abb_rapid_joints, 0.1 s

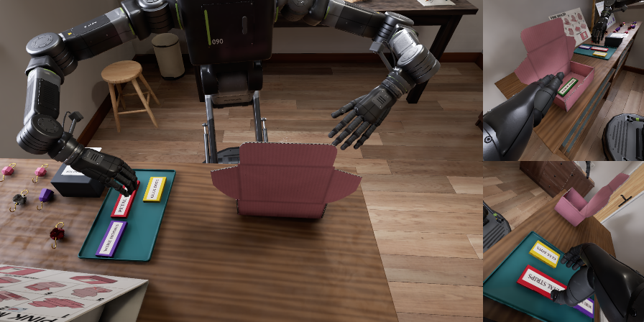R joints 76 65 -82 79 122 -68 -76, 480 -347 862, 2 3 -100, 17 98 3, 56, tips 15 11 125, 21 82 126, 4 83 125, -12 83 121, -27 86 110. L joints 36 72 -28 102 114 -70 -17, 405 292 940, -28 -37 -89, -74 67 -5, 30, tips 56 -104 75, 27 -143 97, 5 -153 102, -17 -145 97, -40 -123 85. Torso joints 267. Base. Camera 977 -29 1454, -67 3 -74, 9 100 -4
T_ROB_R: MoveAbsJ [76.2,65.0,-81.5,79.4,121.9,-67.7,-76.4], vmax, fine, tool0;
T_ROB_R: g_MoveTo 56.3;
T_ROB_R: Set_thumb [14.9,11.2,124.7];
T_ROB_R: Set_index [21.1,82.4,125.7];
T_ROB_R: Set_middle [3.8,82.7,125.4];
T_ROB_R: Set_ring [-12.1,83.1,121.2];
T_ROB_R: Set_little [-27.1,85.5,109.5];
T_ROB_L: MoveAbsJ [36.4,71.5,-28.3,102.0,114.0,-70.1,-17.0], vmax, fine, tool0;
T_ROB_L: g_MoveTo 29.6;
T_ROB_L: Set_thumb [55.6,-103.7,74.6];
T_ROB_L: Set_index [26.8,-143.2,97.1];
T_ROB_L: Set_middle [4.7,-153.5,101.6];
T_ROB_L: Set_ring [-17.3,-145.0,96.9];
T_ROB_L: Set_little [-39.8,-123.0,85.2];
Set_torso [267.1];
Set_base [0.0,0.0,0.0];

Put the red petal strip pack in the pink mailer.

T_ROB_R: MoveAbsJ [76.1,64.0,-81.5,75.4,123.0,-71.2,-80.4], vmax, fine, tool0;
T_ROB_R: g_MoveTo 57.4;
T_ROB_R: Set_thumb [15.0,11.1,124.7];
T_ROB_R: Set_index [21.1,82.6,125.7];
T_ROB_R: Set_middle [3.8,83.2,125.4];
T_ROB_R: Set_ring [-12.1,83.7,121.2];
T_ROB_R: Set_little [-27.1,84.8,109.6];
T_ROB_L: MoveAbsJ [36.4,71.6,-28.2,102.0,114.1,-70.2,-17.0], vmax, fine, tool0;
T_ROB_L: g_MoveTo 29.5;
T_ROB_L: Set_thumb [55.6,-104.3,74.9];
T_ROB_L: Set_index [26.9,-143.3,96.9];
T_ROB_L: Set_middle [4.8,-153.5,101.6];
T_ROB_L: Set_ring [-17.2,-144.3,97.6];
T_ROB_L: Set_little [-39.8,-123.1,85.1];
Set_torso [266.3];
Set_base [-0.1,0.1,0.0];
